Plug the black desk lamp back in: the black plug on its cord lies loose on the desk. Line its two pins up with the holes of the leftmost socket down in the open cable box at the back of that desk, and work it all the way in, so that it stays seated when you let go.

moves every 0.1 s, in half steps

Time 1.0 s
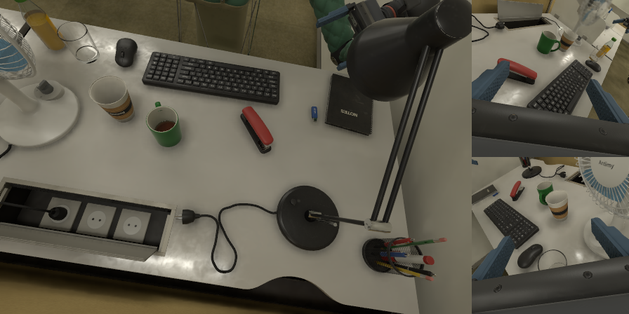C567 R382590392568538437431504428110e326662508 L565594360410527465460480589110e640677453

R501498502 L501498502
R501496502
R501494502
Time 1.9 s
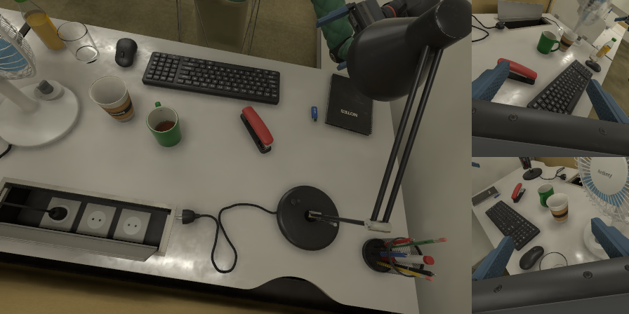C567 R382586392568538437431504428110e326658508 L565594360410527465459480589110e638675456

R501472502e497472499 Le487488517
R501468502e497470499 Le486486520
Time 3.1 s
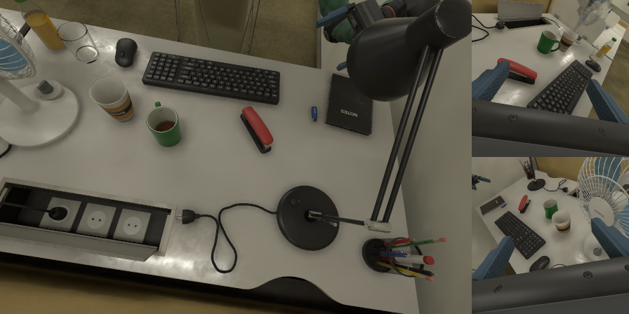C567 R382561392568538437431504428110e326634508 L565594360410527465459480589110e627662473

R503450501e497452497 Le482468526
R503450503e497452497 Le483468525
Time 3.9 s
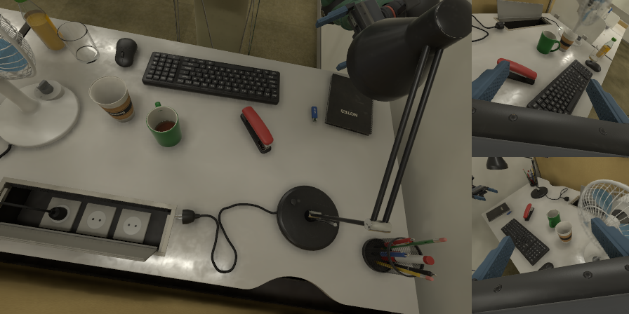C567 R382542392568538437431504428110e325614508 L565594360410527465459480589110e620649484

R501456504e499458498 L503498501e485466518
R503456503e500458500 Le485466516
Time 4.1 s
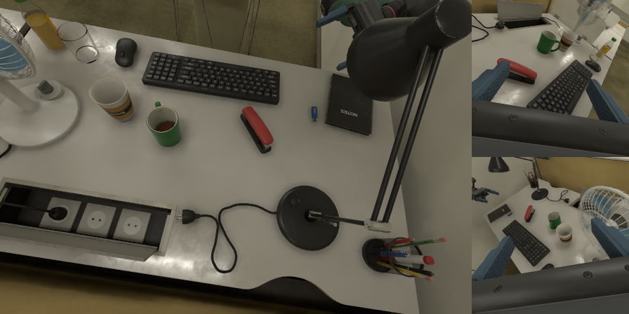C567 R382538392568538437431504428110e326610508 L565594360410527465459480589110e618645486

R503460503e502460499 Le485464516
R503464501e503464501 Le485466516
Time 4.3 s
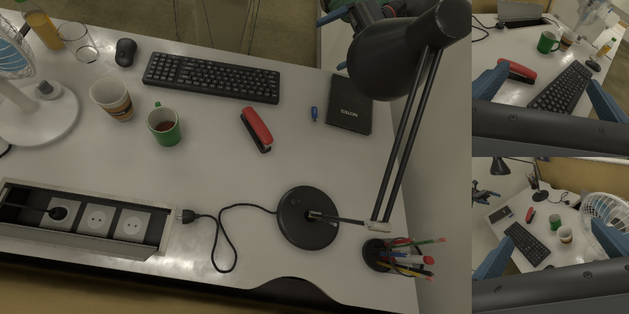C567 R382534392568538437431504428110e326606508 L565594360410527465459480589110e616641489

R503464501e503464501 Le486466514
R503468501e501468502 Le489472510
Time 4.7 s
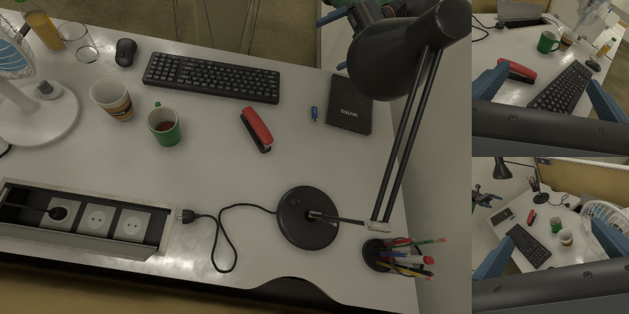C567 R382527392568538437431504428110e326599508 L565594360410527465459480589110e614635492

R503476503e499478498 L503496501e495482504
R503480501e497482497 Le494486502
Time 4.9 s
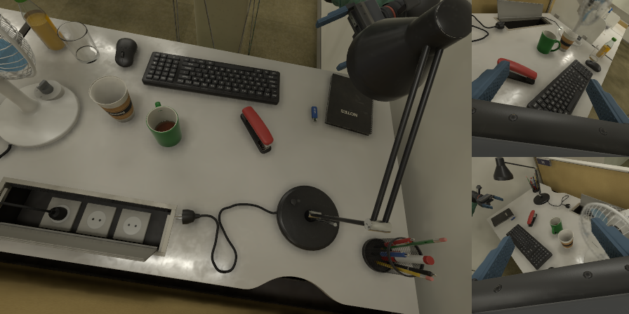C567 R382525392568538437431504428110e327597508 L565594360410527465459480589110e613633493

R503482501e497484497
R503486501e497488499
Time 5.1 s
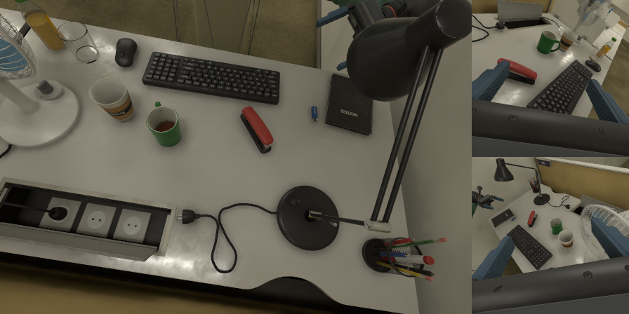C567 R382524392568538437431504428110e326596508 L565594360410527465459480589110e612632493

R503488503
hold
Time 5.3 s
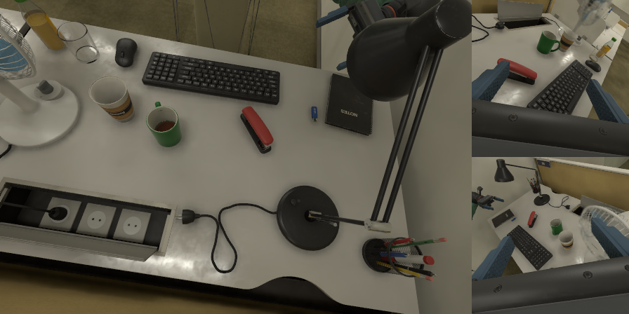C567 R382523392568538437431504428110e326595508 L565594360410527465459480589110e612631494

hold
hold
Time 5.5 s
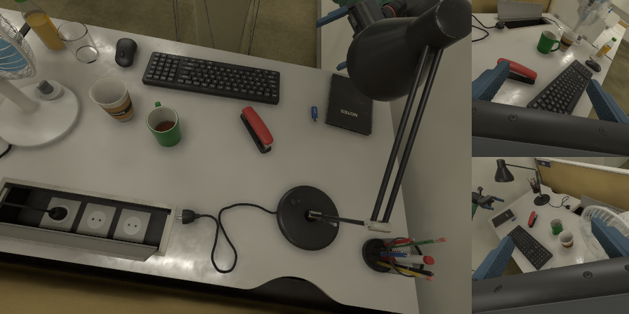C567 R382523392568538437431504428110e326595508 L565594360410527465459480589110e612631494

Le513492500
Le541476507
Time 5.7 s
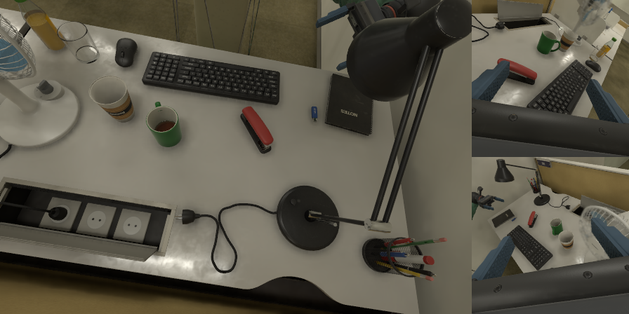C567 R382522392568538437431504428110e326595508 L565594360410527465459480589110e613631494

Le563462511
Le572456511
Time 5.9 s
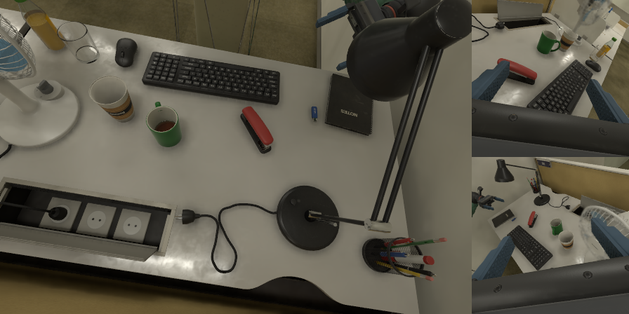C567 R382522392568538437431504428110e326595508 L565594360410527465459480589110e619627495

Le573454508
Le570452507
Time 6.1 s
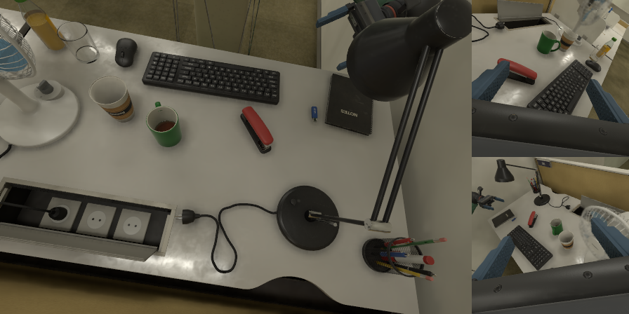C567 R382522392568538437431504428110e326595508 L565594360410527465459480589110e627622497

Le569448503
Le565446503
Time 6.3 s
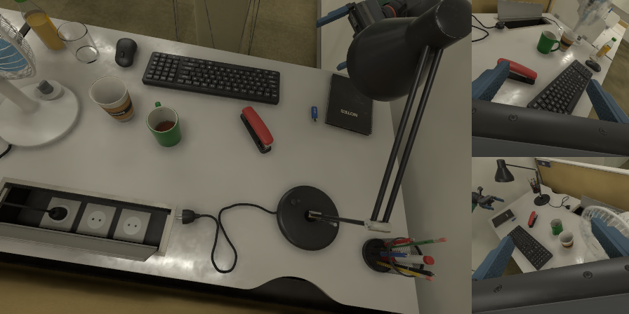C567 R382522392568538437431504428110e326595508 L565594360410527465459480589110e635616498

Le563446499
L501498504e563444497
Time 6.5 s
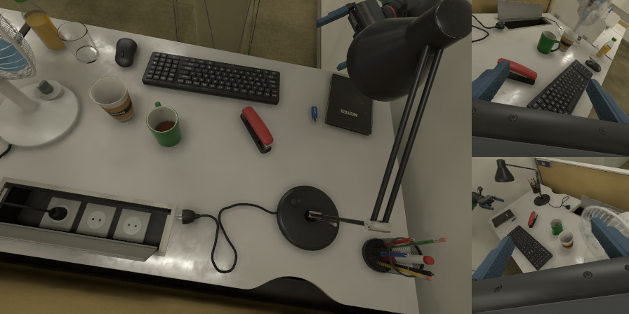C567 R382522392568538437431504428110e327595509 L565594360410527465459480589110e641610498

Le559444494
Le550450493
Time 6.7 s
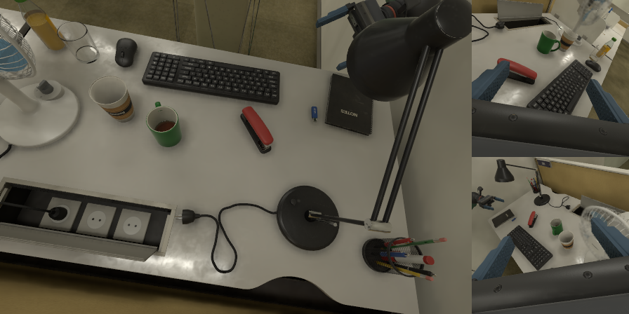C567 R382522392568538437431504428110e326595508 L565594360410527465459480589110e648604498

hold
hold
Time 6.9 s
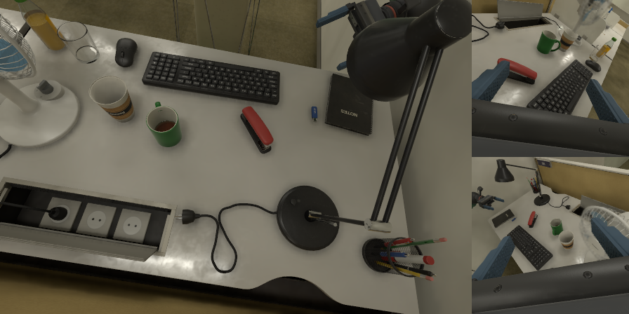C567 R382522392568538437431504428110e326595508 L565594360410527465459480589110e651601498

L477506489497500499500
L449516476494498496494
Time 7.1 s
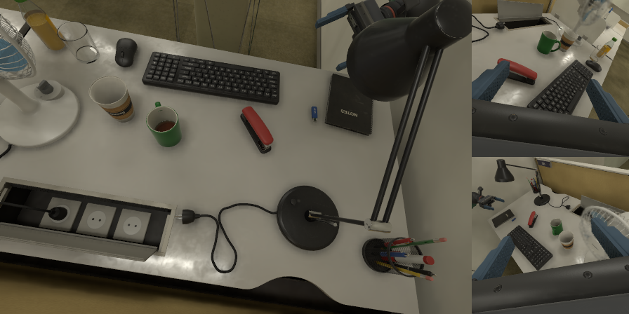C567 R382522392568538437431504428110e326595508 L563595359410527465459481589110e651602496

L428524464492496494500
L418528459491496493496
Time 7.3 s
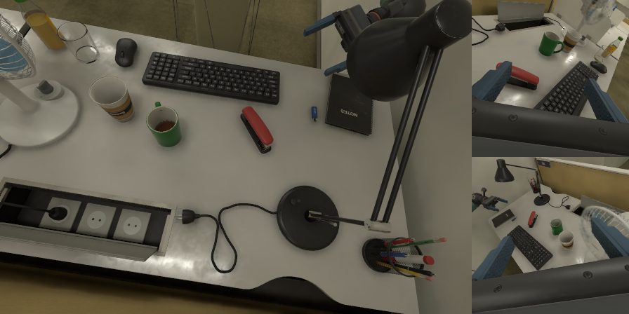C567 R382522392568538437431504428110e326595508 L555597355411528463458484589104e649604491

R499498503 L412530455491496493500
L411530453491496493496
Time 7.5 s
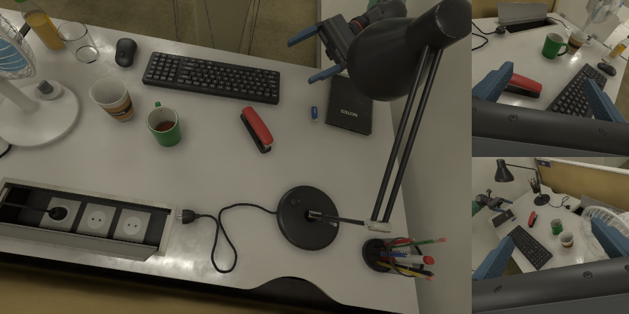C567 R382522392568538437431504428110e326595508 L546601350413529461456488589100e647607484

R501496504 L414530454491496493500
L411532453490498491497
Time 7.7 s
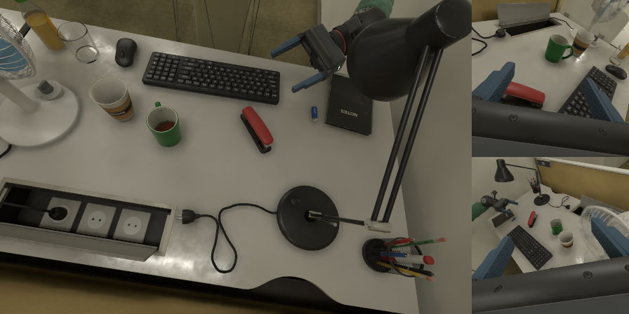C567 R382522392568538437431504428110e326595508 L536605345414530459455492589096e642611476

L412532450491498493500e437548429
L415532447493498492496e428550430
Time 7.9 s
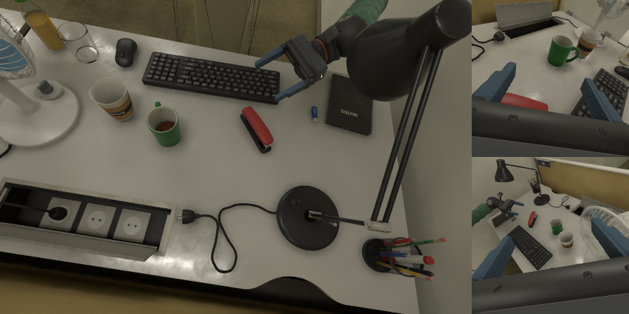C567 R382522392568538437431504428110e326595508 L527608340415531458454497589093e636616469

L417534445493500492500
L420536441493502492495
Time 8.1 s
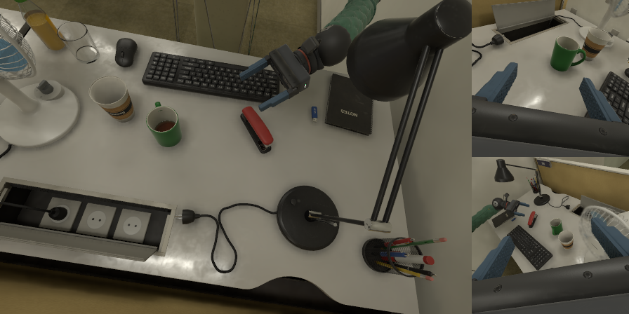C567 R382522392568538437431504428110e326595508 L517612334416533457454500589089e629621462

L425536438493504492500
L430536436492504490496
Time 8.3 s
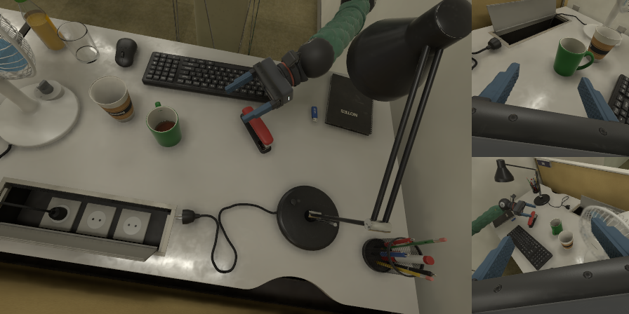C567 R382522392568538437431504428110e326595508 L509616327416534457456504590084e622624454

L435538430494506489500
L441538423494508489494
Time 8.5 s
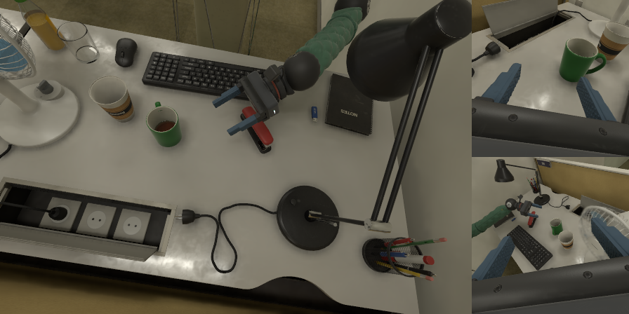C567 R382522392568538437431504428110e326595508 L501621319417536458458508590080e615626445

L452534417494510489500e439502411
L459534415493510487495e440494409
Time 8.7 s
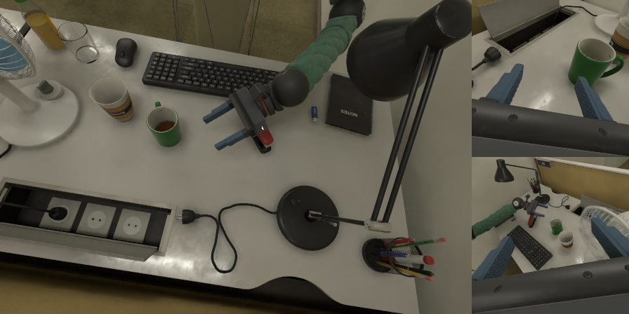C567 R382522392568538437431504428110e326595508 L495625310417539460462511592074e609626436

L470530409493514487500e447484404
L480526403491516486494
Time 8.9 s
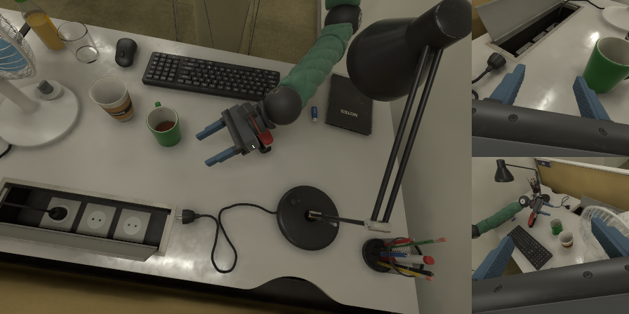C567 R382522392568538437431504428110e326595509 L491629300417542464467515593069e603624426

L491522403491518486500
L499516403490520484495
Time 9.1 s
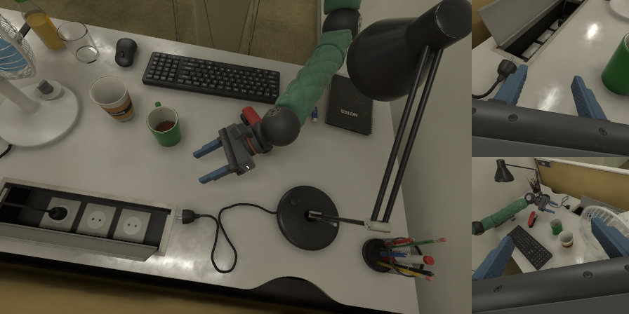C567 R382522392568538437431504428110e326595509 L490632289416545468474520595063e599621416

L507508413492520484500
L511502428493520486500
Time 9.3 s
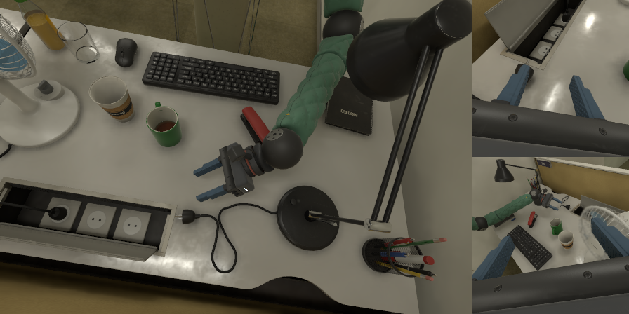C567 R382522392568538437431504428110e326595509 L490633279417549473483524596058e595616405

L512498443493516487500e464464434
L509498459495510491500
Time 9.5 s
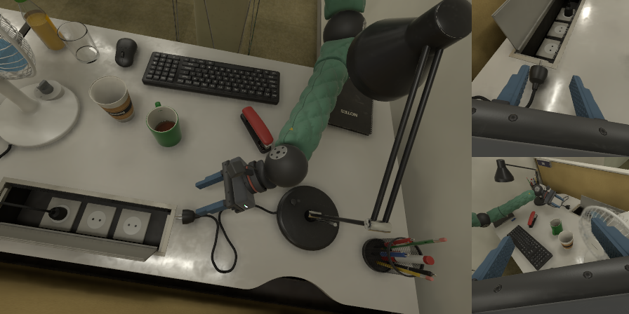C567 R382522392568538437431504428110e326595509 L491634273417552477491527596058e592612398

L505498479498506494500
L504498494499502498497
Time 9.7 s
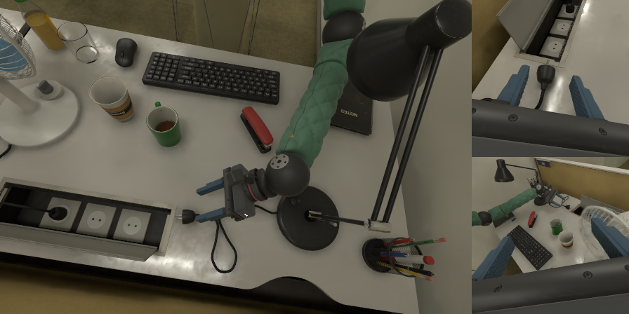C567 R382522392568538437431504428110e327595509 L491634270418553479494528596058e591610396

hold
hold
